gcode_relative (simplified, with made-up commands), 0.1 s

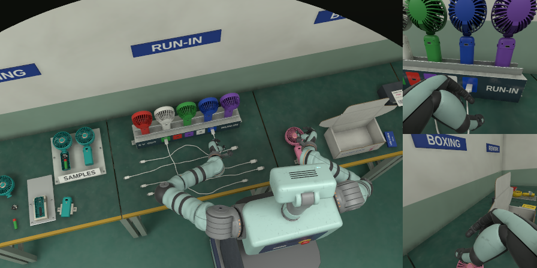R 392 -248 255, 75 25 -62, 31 -95 -1, 14, tips 13 21 105, 13 58 105, 6 37 62. L 475 94 82, 34 -63 -70, -88 -48 1, 13, tips 12 -21 104, 13 -58 106, 6 -37 62. Base. Camera -228 397 1894, 39 -11 -91, -23 -97 2

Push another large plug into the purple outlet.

T1 G91 G1 X0.0 Y0.0 Z0.0 A0.0 B0.0 C0.0 S14.1
T2 G91 G1 X-3.3 Y-0.9 Z-4.9 A-0.6 B-0.1 C-4.0 S13.4
